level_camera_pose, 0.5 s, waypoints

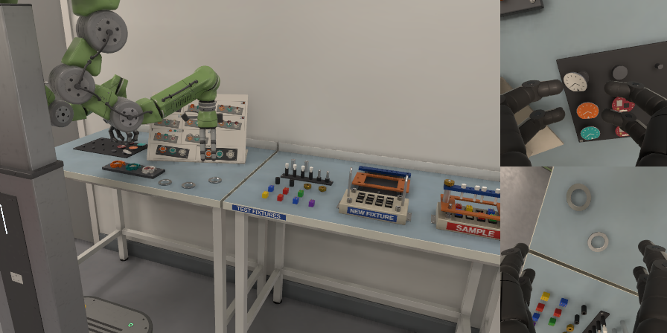R -144 477 1413, 0 100 0, -9 0 100, 126, tips 18 -74 147, 18 74 147, -18 74 147, -18 -74 147. L -546 558 1741, 1 100 1, -84 0 55, 43, tips 18 29 131, 18 -30 131, -18 -29 131, -18 29 130. Base. Camera 612, 0 36 93, 100 -1 0
R464619603500600500491500600126t500500500i500500500m500500500r500500500 L363639685501600501416500555043t500500500i500500500m500500500r500500500 B500500500

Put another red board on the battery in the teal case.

L356644706500600500409500542043
